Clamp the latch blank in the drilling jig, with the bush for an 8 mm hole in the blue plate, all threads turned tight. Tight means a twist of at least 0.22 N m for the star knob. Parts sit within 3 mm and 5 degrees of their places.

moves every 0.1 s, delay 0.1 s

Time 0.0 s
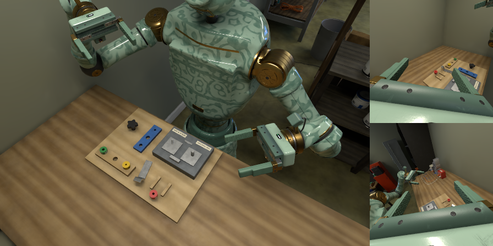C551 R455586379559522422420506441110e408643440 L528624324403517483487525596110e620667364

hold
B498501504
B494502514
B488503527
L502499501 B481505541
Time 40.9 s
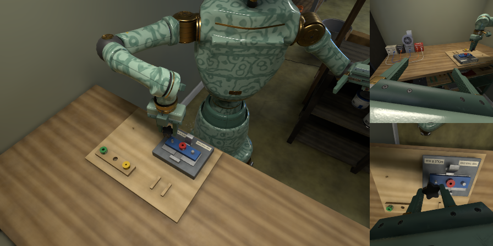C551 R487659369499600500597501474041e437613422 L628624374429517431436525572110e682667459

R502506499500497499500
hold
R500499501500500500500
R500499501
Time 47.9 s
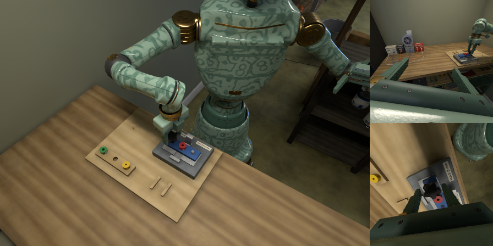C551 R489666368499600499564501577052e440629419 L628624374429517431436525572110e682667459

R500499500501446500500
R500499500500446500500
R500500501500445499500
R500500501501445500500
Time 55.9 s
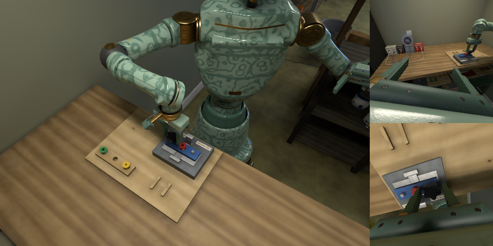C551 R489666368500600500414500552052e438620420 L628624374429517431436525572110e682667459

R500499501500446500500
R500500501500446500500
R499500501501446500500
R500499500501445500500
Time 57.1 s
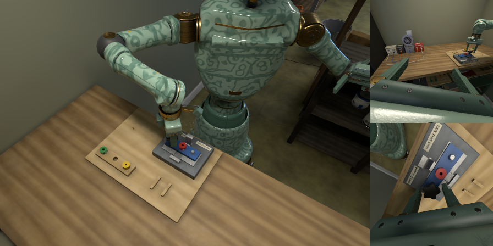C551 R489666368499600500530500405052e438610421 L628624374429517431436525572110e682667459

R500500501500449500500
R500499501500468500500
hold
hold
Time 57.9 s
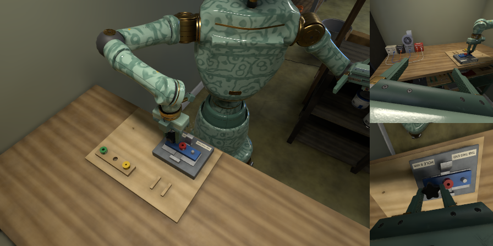C551 R489666368499600499584500446041e438608421 L628624374429517431436525572110e682667459

R500500500500504500500
R500500500500522500500
R500500500500542500500
R500500500500552500500
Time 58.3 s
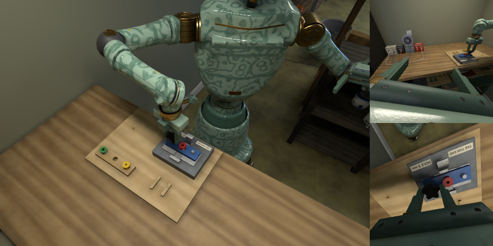C551 R489666368499600499570500429041e438609421 L628624374429517431436525572110e682667459

R500500500500554500500
R500500500500554500500
R500500500500554500500
R500500500499554500500
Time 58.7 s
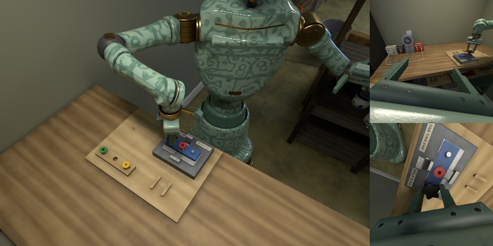C551 R489666368499600500499500400041e438612421 L628624374429517431436525572110e682667459

R500500500499553500500
R500500500499553500500
R500500500499554500500
R500500500499554500500
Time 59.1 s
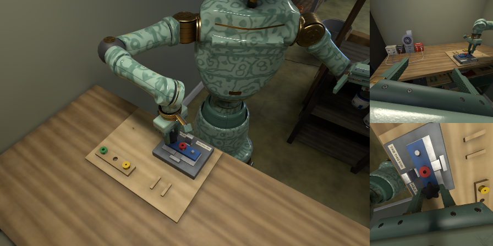C551 R489666368500600500428500431041e438615420 L628624374429517431436525572110e682667459

R500500499499554501500
R500500499499554501500
R500500499499554501500
R500500499499554501500
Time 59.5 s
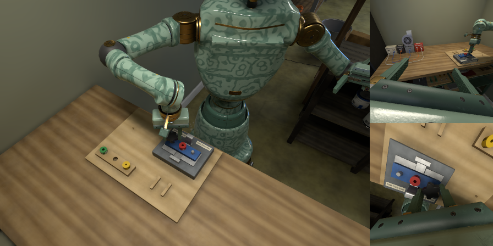C551 R489666369500600500400500504041e438618420 L628624374429517431436525572110e682667459

R500500499499553501500
R500500499499553501500
R500500499499554501500
R500500499500554501500
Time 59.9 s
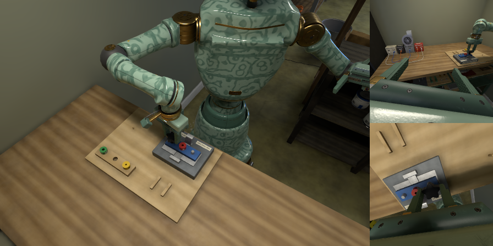C551 R489666368501600500433501574041e438622420 L628624374429517431436525572110e682667459

R500500499500554501500
R499500499500554501500
R499500499500553501500
R499500499500553501500
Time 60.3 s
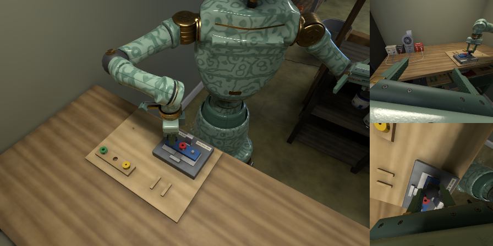C551 R489667368501600499506501600041e439626420 L628624374429517431436525572110e682667459

R499500500500554501500
R499500500500554501500
R499500500500554501500
R499500500499554501500
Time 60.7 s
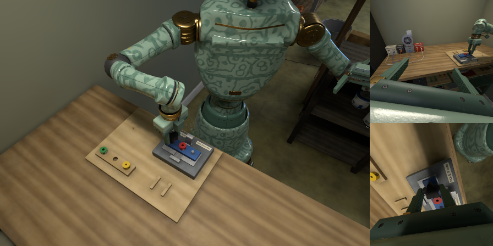C551 R489667368500600500575500566041e440630419 L628624374429517431436525572110e682667459

R499500500499550501500
R500500500499531501500
R500500500499512501500
hold
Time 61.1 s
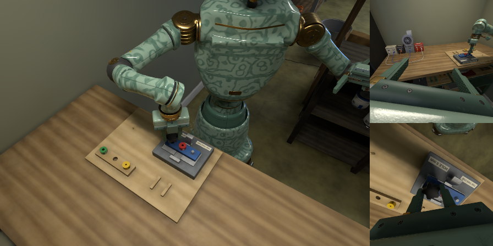C551 R489667368500600500599500514041e441634419 L628624374429517431436525572110e682667459

hold
R499500500500499501511
hold
R500499500499500501500
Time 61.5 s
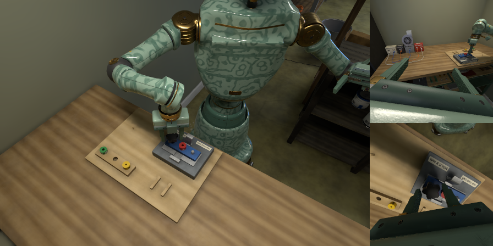C551 R489667368500600500599500514052e441634419 L628624374429517431436525572110e682667459

hold
R500499501500496500500
R500500501500477500500
R500500500500458500500
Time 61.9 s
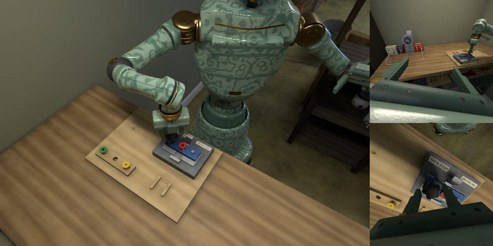C551 R489667368500600500598500520052e441634419 L628624374429517431436525572110e682667459

R500499500500448500500
R500499500501446500500
R500499500501445500500
R500500501500445500500
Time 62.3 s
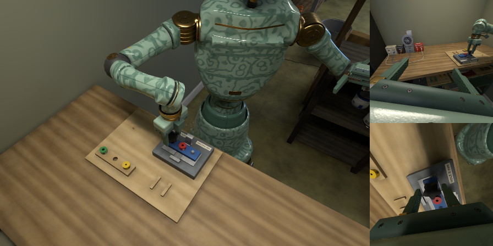C551 R489667368500600500557500582052e440629419 L628624374429517431436525572110e682667459

R500500501500446500500
R500499501500446500500
R500499500501446500500
R500499500501446500500
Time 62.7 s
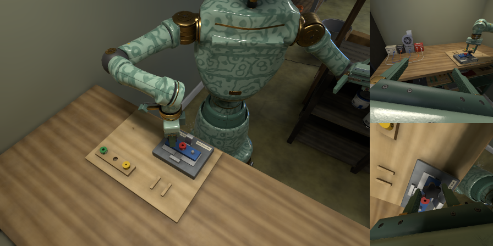C551 R489667368500600499480501598052e439625420 L628624374429517431436525572110e682667459

R500499500500445500500
R500500501500445500500
R500500501500446500500
R500499501500446500500
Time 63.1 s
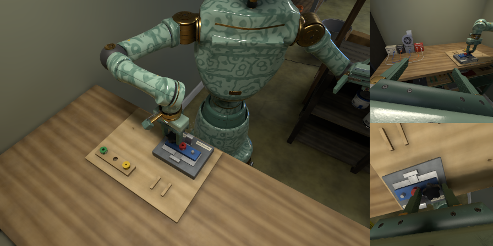C551 R489667368499600500415500553052e438621420 L628624374429517431436525572110e682667459

R500499501500446500500
R500499501501446500500
R500500500501446500500
R500500500501445500500
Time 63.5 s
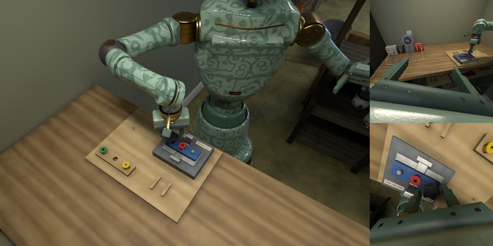C551 R489667368499600500403499476052e438617420 L628624374429517431436525572110e682667459

R500499500500445499500
R500499501500446499500
R500499501500446500500
R500499500500445500500
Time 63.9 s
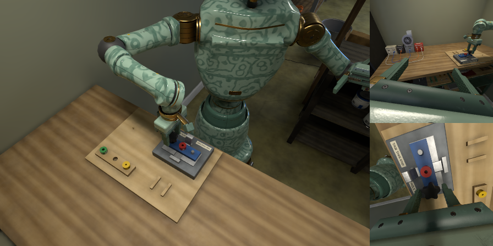C551 R489667368500600500450500413052e438614420 L628624374429517431436525572110e682667459

R500500500500445500500
R499500500500446500500
R500499501501446500500
R500499500500446500500
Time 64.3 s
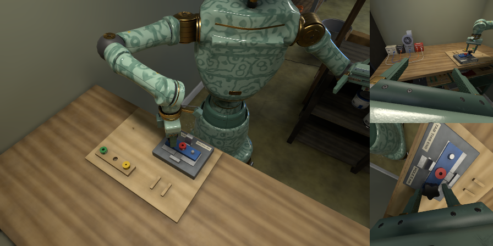C551 R489667368499600499528500404052e438611421 L628624374429517431436525572110e682667459

R500500500500445500500
R500500501500449500500
R500499500500468500500
hold
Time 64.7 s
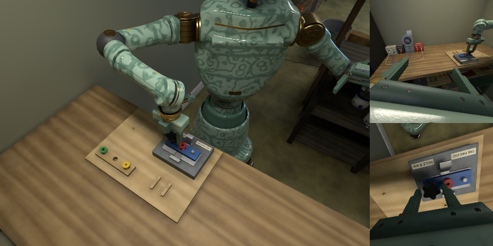C551 R489667368500600499586500449052e438609421 L628624374429517431436525572110e682667459

R500499501500498500500
R500500501500500500479
hold
hold
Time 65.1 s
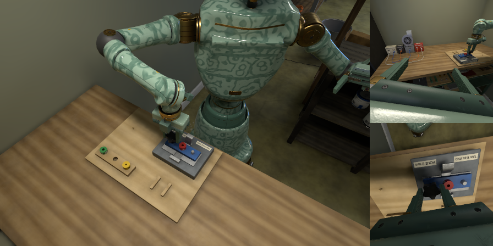C551 R489667368500600499588500453041e438608421 L628624374429517431436525572110e682667459

hold
R500500500500504500500
R500500500500523500500
R500500500500543500500
R500500500500553500500
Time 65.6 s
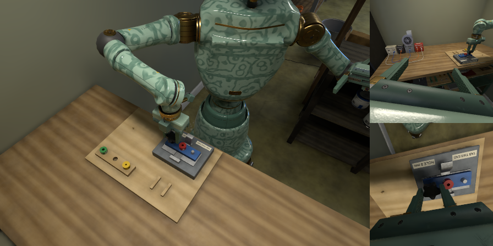C551 R489667368500600499581500441041e438609421 L628624374429517431436525572110e682667459

R500500500500555500500
R500500500500556500500
R500500500500556500500
R500500500500556500500
